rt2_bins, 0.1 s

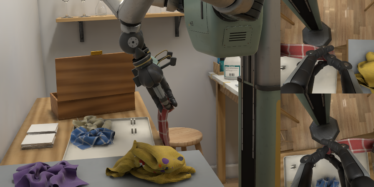R 264 -2 165, -42 10 -90, 18 98 2, 0, tips 0 -4 143, 23 -8 143, 0 12 149, -23 -8 143. L 294 151 165, -44 6 -89, 17 99 -2, 0, tips 0 -2 142, 23 8 143, 0 -18 147, -23 2 143. Base. Camera 666 1471 511, -21 -95 -22, -97 22 -5

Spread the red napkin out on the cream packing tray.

0 135 127 127 127 125 128 255 128 128 128 128 128 128 128 128 128 128 128 128 136 126 128 127 125 128 255 128 128 128 128 128 128 128 128 128 128 128 128 128 128 128
